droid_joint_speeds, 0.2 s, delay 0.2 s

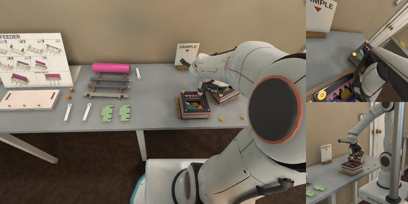R joints 4 -3 134 -63 41 80, 512 -122 860, 0 0 -100, 58 -82 0, 0, tips 24 51 154, 26 82 155, 9 61 101, -14 57 90, -30 56 80. Torso joints 417. Base. Head 0 54. Camera 13 156 1473, 58 0 -81, 0 -100 0

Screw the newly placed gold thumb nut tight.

[-0.13, 0.65, -0.82, 0.20, 1.55, 0.74, 1.00, -0.002, 0.005, 0.002, 0.002, -0.008, 0.003, 0.000, 0.002, -0.011, 0.000, 0.005, -0.012, -0.003, 0.005, -0.013, 0.000, 0.000, 0.000, 0.00, 0.00, 0.00]
